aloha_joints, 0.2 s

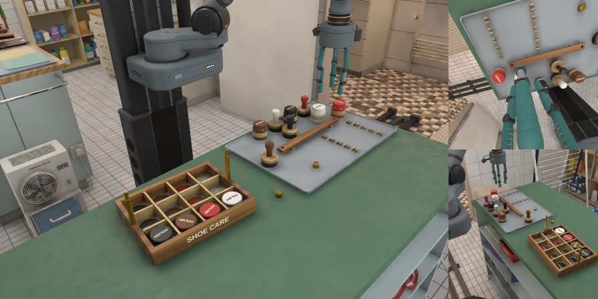R joints -53 21 35 94 -16 60 -13, 490 334 150, 0 0 -100, 49 -87 0, 54. Torso joints 820. Base. Camera 1102 -609 602, -66 53 -53, 65 76 -5
[-0.927, 0.369, 0.608, 1.638, -0.284, 1.054, -0.233, 0.43, 0.820, 0.000, 0.000, 0.000]

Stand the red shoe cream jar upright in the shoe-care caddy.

[-0.962, 0.307, 0.694, 1.513, -0.291, 1.093, -0.153, 0.43, 0.820, 0.000, 0.000, 0.000]
